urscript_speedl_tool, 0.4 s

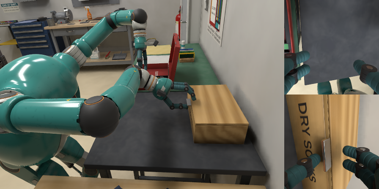R 144 397 614, 86 50 -10, 50 -86 -5, 33, tips 0 -26 146, 12 25 146, -12 24 146. L -31 340 837, -3 95 -30, -12 -30 -95, 65, tips 0 42 145, 12 -41 147, -12 -41 146. Base. Camera 1343, -4 50 87, 100 9 0

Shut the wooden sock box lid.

speedl(in_tool([-0.009, -0.036, -0.087, 0.08, 0.00, 0.00]), a=5) # right
rq_move(127) # right
set_thumb([0.000, -0.040, 0.000]) # right
set_index([0.000, 0.041, 0.000]) # right
set_middle([0.000, 0.043, 0.000]) # right
speedl(in_tool([0.000, 0.000, 0.000, 0.00, 0.00, 0.00]), a=5) # left
rq_move(122) # left
set_thumb([0.000, 0.000, 0.000]) # left
set_index([0.000, 0.000, 0.000]) # left
set_middle([0.000, 0.000, 0.000]) # left
set_base([0.000, 0.000, 0.000])
